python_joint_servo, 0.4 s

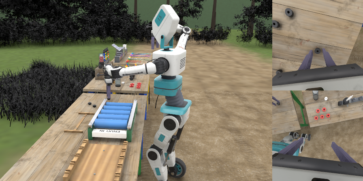R joints 9 130 19 96 -45 108 -162, 309 -403 427, 0 0 -100, 0 -100 0, 128. L joints 78 17 -85 68 79 -87 90, 552 95 35, 0 0 -100, 64 -77 0, 44. Torso joints 369. Base. Camera -497 1870 721, 39 -87 -29, -91 -41 1
right.servo_j([0.154, 2.268, 0.324, 1.683, -0.782, 1.889, -2.833])
right.gripper.move(0.128)
left.servo_j([1.360, 0.297, -1.480, 1.180, 1.373, -1.522, 1.569])
left.gripper.move(0.044)
torso.move(0.369)
base.move(0.000, 0.000, 0.000)

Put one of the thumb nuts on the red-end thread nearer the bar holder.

left.servo_j([1.333, 0.289, -1.487, 1.159, 1.354, -1.495, 1.559])
